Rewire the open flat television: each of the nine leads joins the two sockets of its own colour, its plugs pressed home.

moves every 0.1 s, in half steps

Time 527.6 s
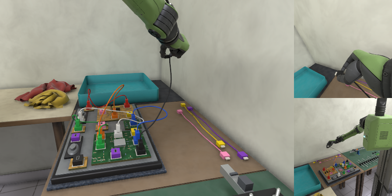C518 R518520432473566571590491542007t519531625i515562625m507545563r490543556e464453346

hold
hold
hold
B500500497
B500500485
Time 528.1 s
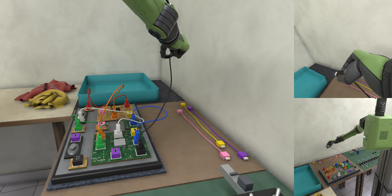C518 R518521432473566571590491542007t519531625i515562625m507545563r490543556e464454346

B500500468
R503500496 B500500451
R503500492 B500500440
B500500434
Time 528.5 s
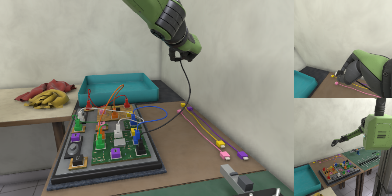C518 R524521414481566573594491532007t519531625i515562625m507545563r490543556e461454331

B500500435
B500500440
B500500450
B500500463
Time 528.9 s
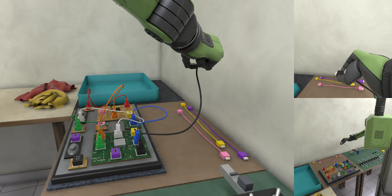C518 R530521376496566575599491512007t519531625i515562625m507545563r490543556e452454311

R499498504 B500500481
hold
R499498506
hold
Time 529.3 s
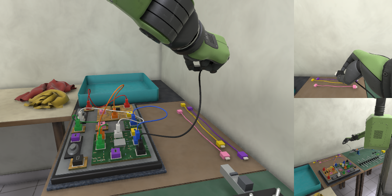C518 R530521370499566575599491509007t519531625i515562625m507545563r490543556e450453307

hold
hold
hold
R478510498489496504500
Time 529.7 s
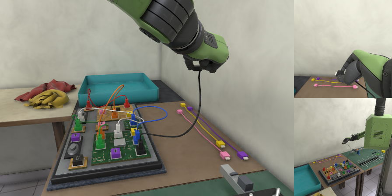C518 R530520370499566575599491509007t519531625i515562625m507545563r490543556e450453308

R454524498475490506500t499509497i501493498
R430534496458488507500
R414540495448490507500t499510497i501491498
R423536497459498505500t500512497i502489497
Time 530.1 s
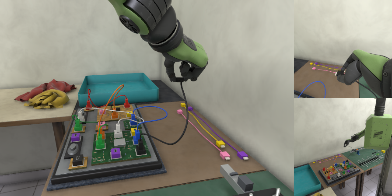C518 R516528368491584554598500517007t518532624i515562625m507545563r490543556e453441304

R446528497473506501500t501513496i502486496
R458522495480510500500t501515496i503485495
R454520494484512499500t500509497i501490497r500500499
R443526492488530500500t500507498i501492498
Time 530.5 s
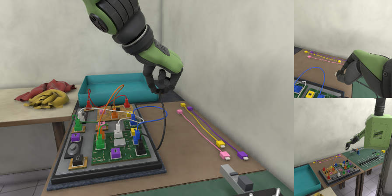C518 R506534367494592540599502510006t518532624i516562625m507545563r490543556e453438303

R431530488494548501500
R429532486498558502500t500509498
R433532488499562504500t500511497i501489497
R437532491499562508500t500513496i502487496
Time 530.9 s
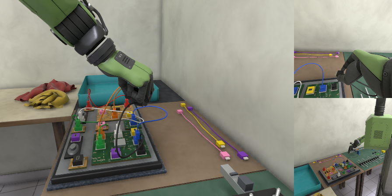C518 R492541364508593537595504470007t518532624i515562626m507545563r490543555e440454298

R439534491496562510500t500507498i501492498
R439534491492562513500
R436534493489560516500t500508498i501491497
R436534493484558520500
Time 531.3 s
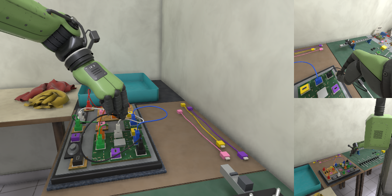C518 R479548362514595527572509431007t518532624i515562626m507545563r490543555e424475303

R436536493480556523500t500511497i501489496
R434538495475554528500t501513496i502488496
R434540495472550530500t501515495i502486495
R440540494475540528500t501517495i503485495
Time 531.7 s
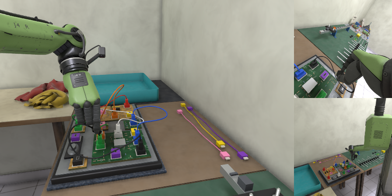C518 R464557360502600507537506407006t519532624i515561625m507545563r490543555e415490319

R448538495477532526500t500514496i502487496
R460532495482522521500t500512496i502488496
R472526497487514514500t500507498i501493498
R484518497492508509500
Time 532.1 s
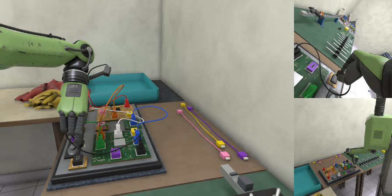C518 R454564359487599494520497402007t519532624i515562625m507545563r490543555e413496330

R492512501497504506500
R496504499498502502500
R498502500
hold
